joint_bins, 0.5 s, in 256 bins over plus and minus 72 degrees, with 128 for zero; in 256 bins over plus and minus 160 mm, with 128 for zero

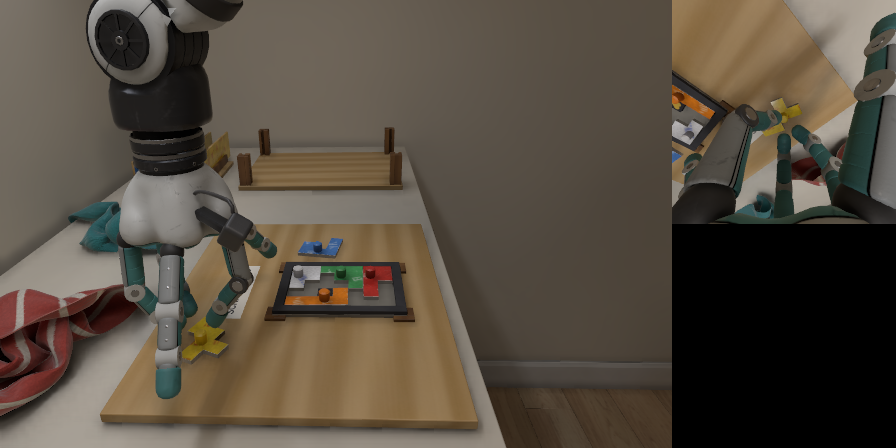R joints -1 59 76 0 45 1, 698 10 55, 0 0 -100, 100 0 0, 20, tips 0 -18 146, 113 -37 129, 11 14 147, -10 15 147, -113 -37 129. Torso joints 747. Camera 475 367 322, 20 -89 -40, -98 -21 -2

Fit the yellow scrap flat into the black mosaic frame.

128 132 126 128 126 128 31 128 128 128 128 128 128 128 128 128 128 128 128 128 128 128 128
